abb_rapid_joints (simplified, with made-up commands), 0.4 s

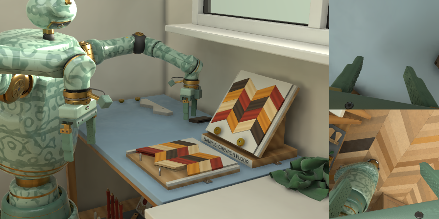R joints -4 115 21 118 142 -98 64, 416 -382 215, 0 0 -100, 0 -100 0, 110. L joints 115 69 -116 94 123 -88 39, 503 420 69, -1 -7 -100, 18 98 -7, 66. Torso joints 232. Base. Camera 925 -1315 628, -28 92 -29, 96 29 0
T_ROB_R: MoveAbsJ [-3.5,114.7,20.6,118.1,142.1,-97.7,64.0], v10, fine, tool0;
T_ROB_R: g_MoveTo 110.0;
T_ROB_L: MoveAbsJ [115.3,68.5,-116.0,94.3,123.4,-88.2,38.7], v10, fine, tool0;
T_ROB_L: g_MoveTo 65.7;
Set_torso [232.0];
Set_base [0.0,0.0,0.0];

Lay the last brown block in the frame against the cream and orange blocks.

T_ROB_R: MoveAbsJ [-3.6,114.8,20.6,118.0,142.0,-97.7,64.0], v10, fine, tool0;
T_ROB_L: MoveAbsJ [118.1,70.5,-120.9,84.1,123.6,-86.6,57.4], v200, fine, tool0;
